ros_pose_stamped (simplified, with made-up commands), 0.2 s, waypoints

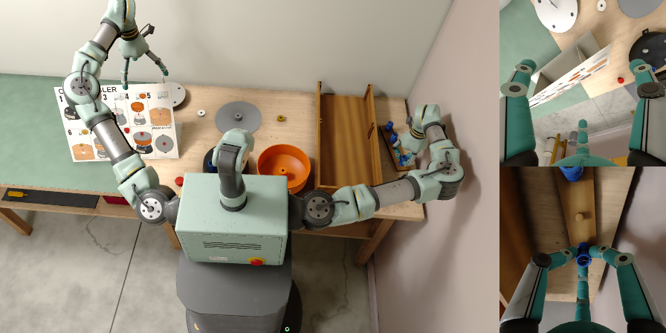R 422 -601 52, 0 0 -100, -46 -89 0, 21, tips 0 -17 148, 17 10 148, -15 9 148. L 544 359 340, 0 0 -100, 0 -100 0, 142, tips 0 82 147, 71 -41 147, -71 -41 147. Base. Camera -434 -81 1238, 56 4 -83, 5 -100 -2
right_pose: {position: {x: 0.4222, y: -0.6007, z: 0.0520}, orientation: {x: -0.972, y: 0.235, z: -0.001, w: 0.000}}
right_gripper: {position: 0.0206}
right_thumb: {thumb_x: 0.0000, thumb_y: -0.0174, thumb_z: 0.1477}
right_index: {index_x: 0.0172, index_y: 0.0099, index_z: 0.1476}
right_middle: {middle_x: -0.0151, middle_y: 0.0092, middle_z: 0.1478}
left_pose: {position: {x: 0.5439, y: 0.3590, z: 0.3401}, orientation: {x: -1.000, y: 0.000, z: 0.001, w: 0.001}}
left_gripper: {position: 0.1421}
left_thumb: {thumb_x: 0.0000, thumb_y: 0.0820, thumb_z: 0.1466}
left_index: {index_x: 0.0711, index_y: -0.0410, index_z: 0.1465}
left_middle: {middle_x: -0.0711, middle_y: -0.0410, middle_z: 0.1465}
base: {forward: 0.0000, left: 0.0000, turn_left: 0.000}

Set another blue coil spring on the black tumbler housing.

right_pose: {position: {x: 0.4222, y: -0.6007, z: 0.0820}, orientation: {x: -0.973, y: 0.232, z: -0.001, w: 0.000}}
right_gripper: {position: 0.0038}
right_thumb: {thumb_x: 0.0000, thumb_y: -0.0074, thumb_z: 0.1417}
right_index: {index_x: 0.0031, index_y: 0.0023, index_z: 0.1407}
right_middle: {middle_x: -0.0031, middle_y: 0.0012, middle_z: 0.1398}
left_pose: {position: {x: 0.5439, y: 0.3593, z: 0.3400}, orientation: {x: -1.000, y: 0.000, z: 0.000, w: 0.000}}
base: {forward: 0.0003, left: -0.0002, turn_left: 0.001}
